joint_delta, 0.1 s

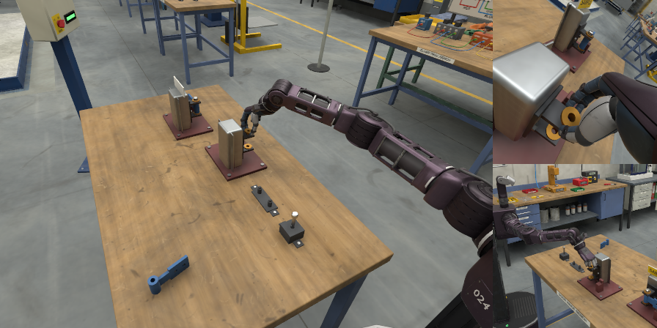R joints 98 78 -84 45 67 -66 40, 433 -703 130, 17 7 -98, 36 -93 0, 24, tips 13 20 104, 20 56 105, 5 57 105, -9 35 50, -18 34 45. Torso joints 590. Base. Camera 637 127 681, -18 -75 -64, -98 21 3

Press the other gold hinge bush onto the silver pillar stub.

R496506500508502501503485t500506499i500497499m500497499r500500500l500500500 B500500500
